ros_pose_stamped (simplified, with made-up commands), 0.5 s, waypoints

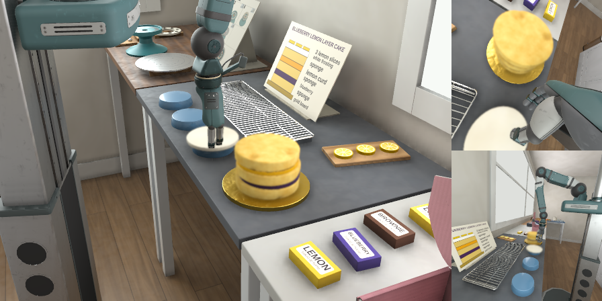R 316 133 952, 2 60 -80, -3 -80 -60, 52, tips 15 13 125, 21 80 125, 4 81 125. Camera 269 -979 1469, 6 89 -46, 100 -7 -1
pose: {position: {x: 0.3160, y: 0.1330, z: 0.9522}, orientation: {x: -0.949, y: 0.017, z: -0.003, w: 0.316}}
gripper: {position: 0.0520}
thumb: {thumb_x: 0.0151, thumb_y: 0.0134, thumb_z: 0.1245}
index: {index_x: 0.0211, index_y: 0.0801, index_z: 0.1253}
middle: {middle_x: 0.0037, middle_y: 0.0807, middle_z: 0.1250}

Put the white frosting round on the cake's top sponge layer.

pose: {position: {x: 0.3132, y: 0.1432, z: 0.9398}, orientation: {x: -0.949, y: 0.015, z: -0.003, w: 0.316}}
gripper: {position: 0.0518}
thumb: {thumb_x: 0.0151, thumb_y: 0.0135, thumb_z: 0.1245}
index: {index_x: 0.0212, index_y: 0.0800, index_z: 0.1253}
middle: {middle_x: 0.0040, middle_y: 0.0813, middle_z: 0.1250}
